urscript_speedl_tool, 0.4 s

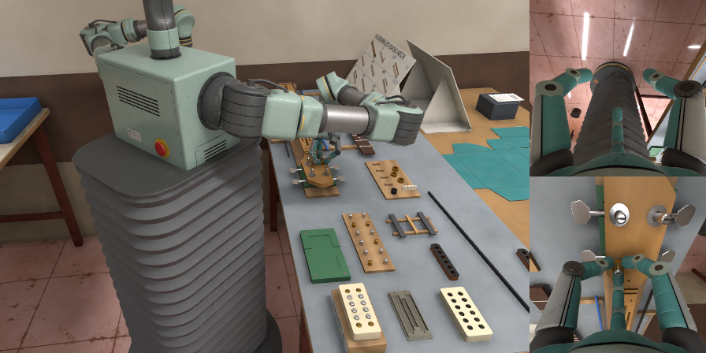R 168 656 1102, -5 100 0, -92 -5 39, 13, tips 0 -14 145, 13 7 145, -12 8 145. L -283 521 1396, 1 100 0, 76 0 64, 80, tips 0 48 147, 42 -24 146, -41 -24 146. Base. Camera 709, -1 55 84, 100 2 0

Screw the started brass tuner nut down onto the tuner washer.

speedl(in_tool([0.001, -0.002, 0.000, -0.02, 0.00, 1.63]), a=5) # right
rq_move(255) # right
set_thumb([0.000, -0.025, 0.016]) # right
set_index([0.034, 0.018, 0.023]) # right
set_middle([-0.033, 0.023, 0.025]) # right
speedl(in_tool([0.000, 0.000, 0.000, 0.00, 0.00, 0.00]), a=5) # left
rq_move(111) # left
set_thumb([0.000, 0.000, 0.000]) # left
set_index([0.000, 0.000, 0.000]) # left
set_middle([0.000, 0.000, 0.000]) # left
set_base([0.000, 0.000, 0.000])
